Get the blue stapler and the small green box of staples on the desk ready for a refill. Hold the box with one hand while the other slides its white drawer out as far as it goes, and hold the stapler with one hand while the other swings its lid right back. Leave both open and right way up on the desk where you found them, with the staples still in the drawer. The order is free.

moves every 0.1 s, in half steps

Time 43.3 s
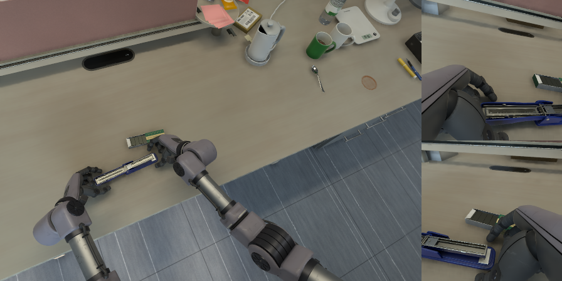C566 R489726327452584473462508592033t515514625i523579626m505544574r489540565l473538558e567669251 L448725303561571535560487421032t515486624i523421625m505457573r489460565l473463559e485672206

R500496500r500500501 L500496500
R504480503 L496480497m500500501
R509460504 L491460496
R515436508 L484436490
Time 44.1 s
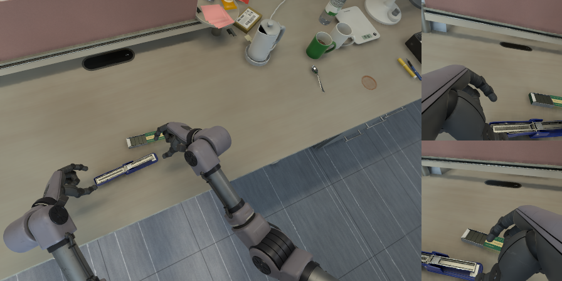C566 R496704329452584474462507592033t515514625i523579626m505544574r489540566l473538559e569673249 L442703298561571535561487421032t515486624i523421625m505457574r489460566l473462560e482675201

R531452500 L487452473
R516474501 L493476486
R505490502
L498498501
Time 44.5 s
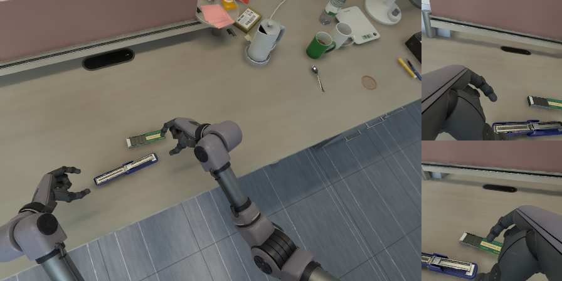C566 R500697329452584473462508592033t515514625i523579626m505544574r489540566l473538559e570674249 L440697294561571535560487421032t515486624i523421625m505457574r489460566l473462560e480675198

hold
hold
hold
hold
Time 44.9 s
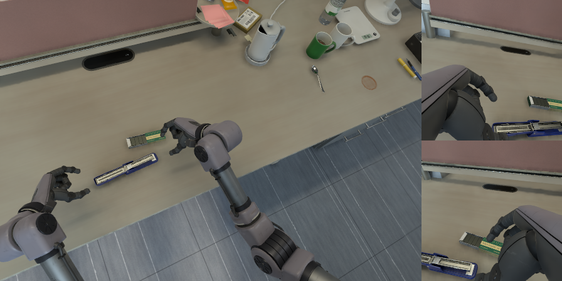C566 R500697329452584473462508592033t515514625i523579626m505544574r489540566l473538559e571674249 L440697294561571535560487421032t515486624i523421625m505457574r489460566l473462560e479675198

hold
hold
hold
hold
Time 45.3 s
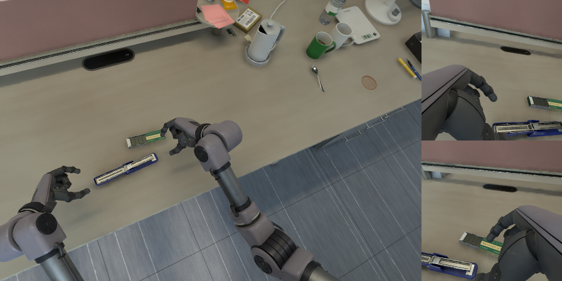C566 R500697329452584473462508592033t515514625i523579626m505544574r489540566l473538559e570674249 L440697294561571535560487421032t515486624i523421625m505457574r489460566l473462560e479675198

done
